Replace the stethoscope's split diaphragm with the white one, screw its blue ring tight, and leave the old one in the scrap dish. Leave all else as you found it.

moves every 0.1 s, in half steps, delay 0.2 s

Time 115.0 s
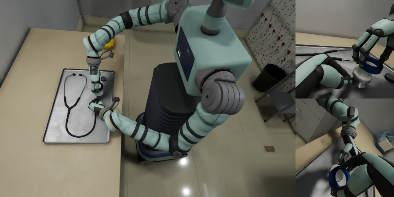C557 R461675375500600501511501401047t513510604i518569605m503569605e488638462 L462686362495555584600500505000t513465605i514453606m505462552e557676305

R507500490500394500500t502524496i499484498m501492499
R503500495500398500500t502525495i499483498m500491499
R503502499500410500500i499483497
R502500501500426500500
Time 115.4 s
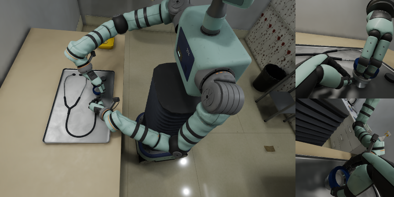C557 R462676371500600500580500439046t513510604i518569605m504569605e482633443 L462686362496555584600500505000t513465605i514453606m505462552e557676305

R501498503502452501500t502524495i500484497m501492498
Rt502523496i500485498
R503498502t501521496i500487498m501493498
Rt501520497m500494499
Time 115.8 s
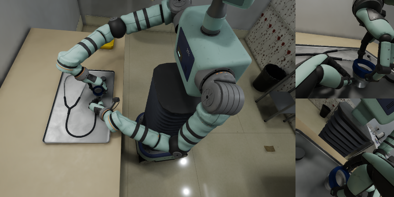C557 R462676371501600499599499488046t513510604i517568605m503569606e480627428 L462686361496555584600500505000t513465605i514453606m505462552e557676305

R502498501500500500500t501518497i499489499
Rm500495499
Rt501517498
R503502502t501518497m501494499
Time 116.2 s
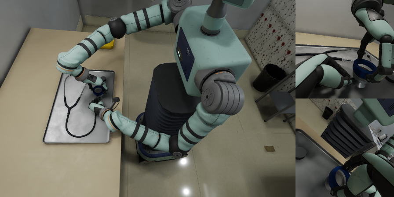C557 R462677371500600500600500492046t513510605i518569605m503569605e481627427 L462686361496555584600500505000t513465605i514453606m505462552e557676305

R504508501499498502500t501520497i499486498m501493499
R504512501499496502500t501523496i499485498m501492499
R502510501500496500500i499484498
R502506501t501524496
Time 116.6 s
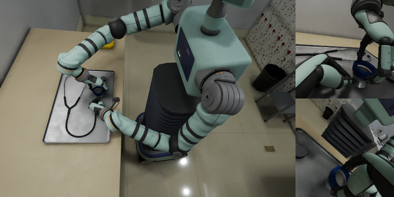C557 R462678371500600500600500492046t513510604i518569605m504569605e481628427 L462686361496555584600500505000t513465605i514453606m505462552e557676305

R502504501500498500500t502523496
Ri500485498
R503500502500504500500t501522496
R502500501500524500500
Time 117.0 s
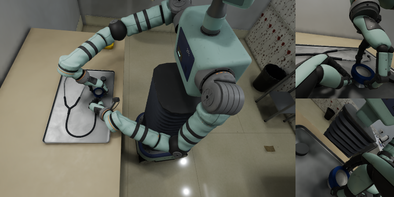C557 R462680371500600500600500495046t513510605i517569605m504569605e481629426 L462686361496555584600500505000t513465605i514453606m505462552e557676305

R502500501502550501500t501521496i499486498m500493498
R502500504501582503500t502520497m500493499
R502500504499608502500i499487498
R501500503497616501500
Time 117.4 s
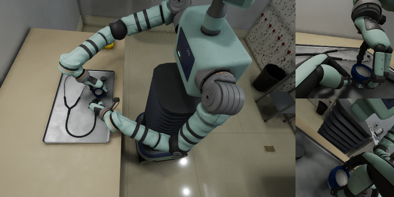C557 R462680370500600500598500482046t513510604i518569605m504569605e481631430 L462686361496555584600500505000t513465605i514453606m505462552e557676305

R501500503498618499500
R501502503500620500500e535534582
R501502503499618502500
R502500501499618502500e531528544
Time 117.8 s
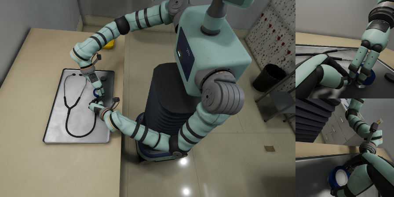C557 R462680371500600501548501412046t513510605i518569605m504569605e486638451 L462686361496555584600500505000t513465605i514453606m505462552e557676305

R502502501497618501500
R502502501497618501500
R503500499500618500500t501521496i499486498
R501500498500618500500e529560430
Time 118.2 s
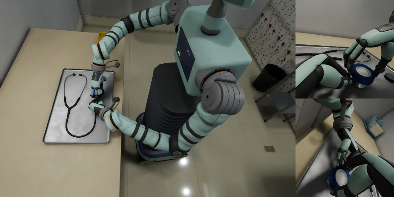C557 R462680371500600501472501404046t513510605i518569605m504569605e492644461 L462686362496555584600500505000t513465605i514453606m505462552e557676305

R500500500501608503500
R502500501501566503500
hold
hold
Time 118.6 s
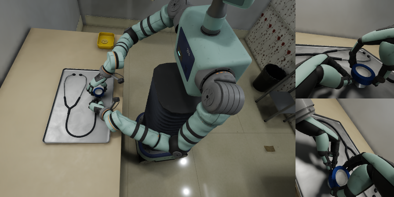C557 R462681371501600500405501468046t513510604i518569605m504569605e498656449 L462686362496555584600500505000t513465605i514453606m505462552e557676305

Rt502520497i499487499
Rt501510499i499494499m500497499
R502500501500498500500t499500500i500500499m500500501
R502500501500496500500t500499500i500501500m500501500
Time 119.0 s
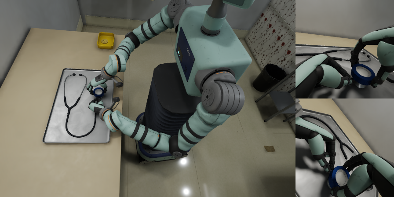C557 R462681371500600500403500477046t513510604i518569605m504569605e499657447 L462686362496555584600500505000t513465605i514453606m505462552e557676305

R502498501500490500500t500499500i500502500m500502500
R502498501500464500500t500498500i500502501m500502500 Li510543468
R502498501500436500500t500497500i500503500m500503500
R502498504500408500500t499496500i500503500m500503500
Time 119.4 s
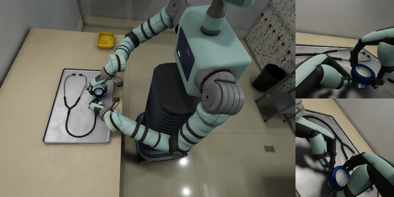C557 R462681371500600500404500473050t513508604i518571605m504570606e499657448 L462686361496555584600500505000t513465605i514453606m505462552e557676305

R502496504500390500500
R502496504498384499500t499499500
R501496503498382499500
R500496500498382499500e473466480
